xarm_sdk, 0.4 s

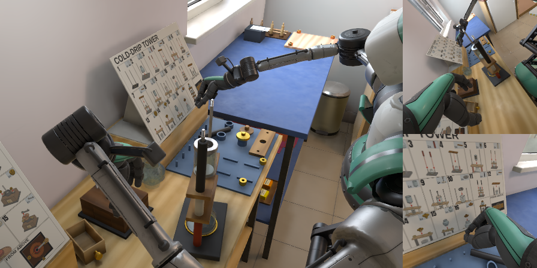R 618 -339 948, 36 44 -82, 77 -63 0, 0, tips 15 39 125, 16 52 126, 7 43 74, -9 40 66, -21 39 60. L 490 298 1100, 0 0 -100, -21 98 0, 66, tips 15 -6 124, 24 -86 125, 6 -87 126, -10 -40 66, -21 -39 60. Base. Camera 186 704 1565, 31 -78 -55, -92 -40 4
right.set_servo_cartesian([618.0, -339.1, 948.3, -179.8, -34.7, 50.5])
right.set_gripper_position(0)
right.move_thumb(14.9, 38.7, 124.7)
right.move_index(16.4, 52.5, 125.9)
right.move_middle(6.6, 43.5, 74.2)
right.move_ring(-9.5, 40.4, 66.5)
right.move_little(-21.0, 39.2, 59.7)
left.set_servo_cartesian([490.1, 297.7, 1100.0, 179.9, -0.1, -167.8])
left.set_gripper_position(580)
left.move_thumb(15.3, -6.1, 124.4)
left.move_index(24.0, -86.5, 125.4)
left.move_middle(6.3, -86.9, 125.7)
left.move_ring(-9.9, -40.1, 65.9)
left.move_little(-21.5, -38.7, 59.7)
base.move(0.0, 0.0, 0.0)

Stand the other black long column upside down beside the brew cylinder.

right.set_servo_cartesian([613.6, -344.7, 935.0, -181.0, -27.3, 51.1])
right.set_gripper_position(173)
right.move_thumb(14.9, 22.7, 124.7)
right.move_index(14.8, 70.7, 125.9)
right.move_middle(6.6, 43.5, 74.3)
right.move_ring(-9.5, 40.4, 66.6)
right.move_little(-21.2, 39.2, 59.7)
left.set_servo_cartesian([489.9, 297.8, 1099.8, 179.9, -0.1, -167.8])
left.move_thumb(15.5, -6.0, 124.4)
left.move_index(24.0, -86.6, 125.5)
left.move_middle(6.3, -87.0, 125.7)
left.move_ring(-9.9, -40.2, 65.8)
left.move_little(-21.2, -38.7, 59.9)
